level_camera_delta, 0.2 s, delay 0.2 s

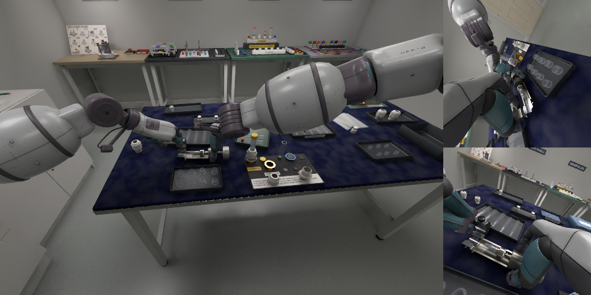R -36 469 531, -21 98 -1, -3 0 100, 37, tips 21 17 153, 22 94 155, 9 55 82. L -194 418 512, 3 87 50, -100 5 -3, 18, tips 21 -31 153, 23 -85 155, 9 -54 93. Base. Head -1 40. Camera 504, 0 65 76, 100 0 0

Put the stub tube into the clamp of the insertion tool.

R500496500500500500501t500500500i500504500m500500509 L500500500500500500501t500500500i500500500m500500500 B500500500 E499500
